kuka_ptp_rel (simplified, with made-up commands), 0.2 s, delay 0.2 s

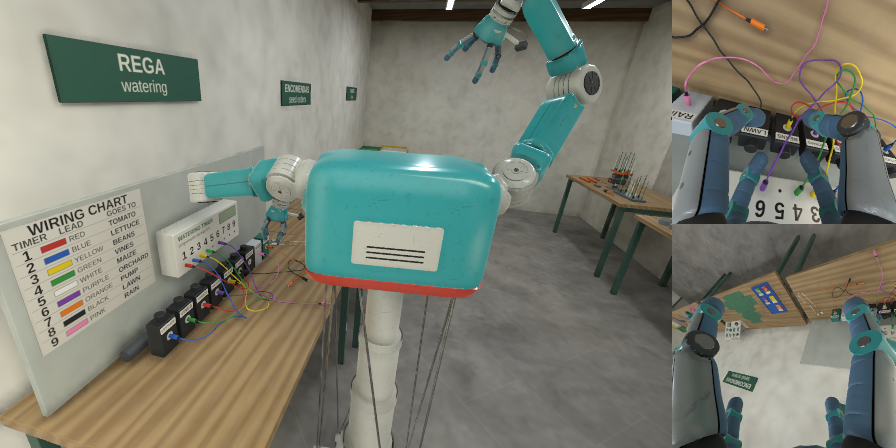R joints 132 64 -41 90 114 -116 -26, 289 -187 875, 57 28 -77, -26 95 16, 126, tips 0 -73 123, 72 0 123, 0 72 123, -72 0 123. L joints 28 74 -39 119 66 -97 102, 348 424 253, -4 22 -97, -57 -81 -16, 49, tips 0 31 123, 31 0 123, 0 -31 123, -32 0 124. Torso joints 665. Base. Camera -797 64 777, 93 9 -36, 12 -99 5

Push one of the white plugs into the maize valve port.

R: PTP_REL {A1 0.20, A2 -0.20, A3 -0.06, A4 -0.03, A5 0.01, A6 -0.03, A7 0.20}
L: PTP_REL {A1 -0.37, A2 0.34, A3 0.13, A4 0.16, A5 0.03, A6 0.35, A7 -0.10}
L: GRIP(49.4)
SET_base({forward 0.6, left 1.2, turn_left -1.92})
